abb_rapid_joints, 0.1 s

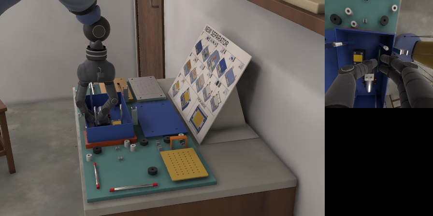R joints 127 21 -117 122 -63 29 3, 586 -25 80, -9 -3 -100, -99 -7 9, 6, tips 0 -15 176, 15 13 178, -15 13 178. Torso joints 523. Base. Camera 580 -1284 650, 15 90 -41, 98 -18 -2
MoveAbsJ [127.5,21.0,-116.8,121.5,-63.0,28.6,3.5], vmax, fine, tool0;
g_MoveTo 5.9;
Set_thumb [0.0,-15.4,176.4];
Set_index [15.2,13.4,177.6];
Set_middle [-15.2,12.5,177.5];
Set_torso [523.3];
Set_base [0.0,0.0,0.0];

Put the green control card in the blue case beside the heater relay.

MoveAbsJ [127.6,21.0,-116.7,121.5,-63.1,28.7,3.4], vmax, fine, tool0;
g_MoveTo 7.3;
Set_thumb [0.0,-15.6,176.8];
Set_index [15.2,12.9,177.5];
Set_middle [-15.2,14.9,178.4];
